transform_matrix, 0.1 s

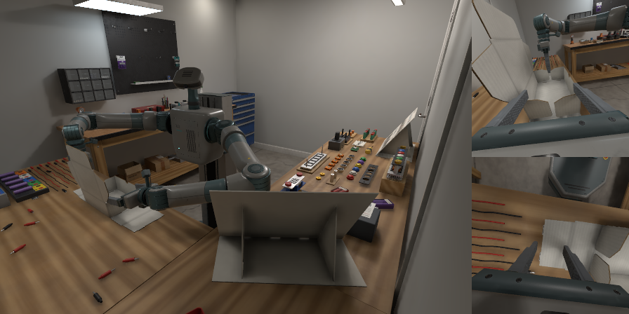R 575 -238 23, 0 6 -100, 1 100 6, 67. L 574 98 83, -2 -97 -24, -100 2 0, 119. Base. Camera 1009 987 569, -75 -55 -36, -59 81 -1
right matrix: -1.000 0.013 0.003 0.575 0.013 0.998 0.059 -0.238 -0.002 0.059 -0.998 0.023; gripper: 0.067
left matrix: -0.007 -1.000 -0.017 0.574 -0.240 0.018 -0.971 0.098 0.971 -0.002 -0.240 0.083; gripper: 0.119
base: 0.000 0.000 0.000

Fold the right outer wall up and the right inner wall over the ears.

right matrix: -1.000 0.014 -0.001 0.575 0.014 0.998 0.061 -0.229 0.002 0.061 -0.998 0.013
left matrix: -0.004 -1.000 -0.016 0.574 -0.263 0.017 -0.965 0.098 0.965 0.001 -0.263 0.068
